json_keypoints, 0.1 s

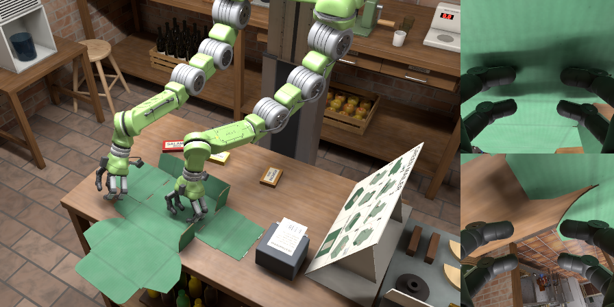R 804 -202 52, 52 -5 -85, 36 92 16, 40, tips 18 -28 131, 18 28 130, -18 28 130, -18 -28 130. L 710 36 8, 34 -1 -94, 3 100 0, 39, tips 18 28 130, 18 -27 130, -18 -28 130, -18 28 130. Base. Camera 1350 647 1071, -61 -41 -67, -55 83 -1
{"right": {"points": [741.7, -195.0, 153.8, 793.5, -229.1, 46.7, 815.3, -174.0, 56.6], "thumb": [18.4, -28.1, 130.6], "index": [18.4, 28.0, 130.2], "middle": [-18.4, 27.7, 130.3], "ring": [-18.4, -27.8, 130.3]}, "left": {"points": [669.1, 37.7, 120.8, 710.9, 65.4, 7.9, 709.1, 6.7, 8.1], "thumb": [18.2, 27.7, 130.5], "index": [18.4, -27.0, 130.1], "middle": [-18.4, -27.8, 130.5], "ring": [-18.4, 28.1, 130.3]}, "base": [0.0, 0.0, 0.000]}

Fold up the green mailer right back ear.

{"right": {"points": [743.8, -194.6, 152.9, 795.3, -228.9, 45.7, 817.3, -173.4, 55.5], "thumb": [18.4, -28.7, 130.8], "index": [18.4, 28.7, 130.5], "middle": [-18.4, 28.0, 130.4], "ring": [-18.4, -28.1, 130.4]}, "left": {"points": [667.2, 38.3, 105.9, 708.7, 68.2, -7.1, 706.7, 5.9, -7.1], "thumb": [18.1, 28.0, 132.9], "index": [18.4, -30.1, 134.3], "ring": [-18.4, 28.6, 130.7]}, "base": [0.0, 0.1, 0.000]}
